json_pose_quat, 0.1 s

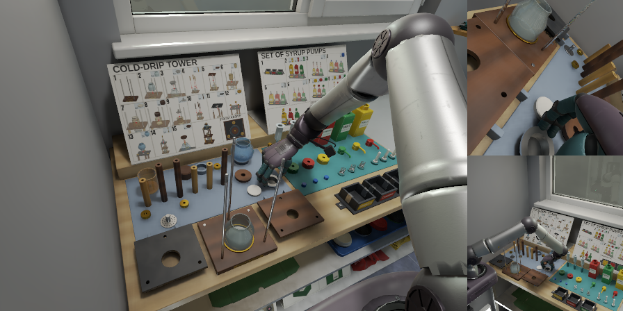R 557 -155 828, 10 4 -99, -7 100 3, 45, tips 15 16 124, 24 76 125, 6 75 125, -10 40 58, -21 39 54. Base. Camera 93 226 1383, 69 -36 -63, -41 -91 6
{"arm": {"position": [0.557, -0.155, 0.828], "rotation": [0.053, -0.036, 0.998, 0.018], "gripper": 0.045, "thumb": [0.015, 0.016, 0.124], "index": [0.024, 0.076, 0.125], "middle": [0.006, 0.075, 0.125], "ring": [-0.010, 0.040, 0.058], "little": [-0.021, 0.039, 0.054]}, "base": [0.000, 0.000, 0.000]}

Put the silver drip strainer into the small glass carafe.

{"arm": {"position": [0.557, -0.155, 0.827], "gripper": 0.030, "thumb": [0.016, 0.027, 0.123], "index": [0.023, 0.071, 0.124], "middle": [0.006, 0.070, 0.124], "ring": [-0.010, 0.041, 0.058], "little": [-0.020, 0.038, 0.055]}}
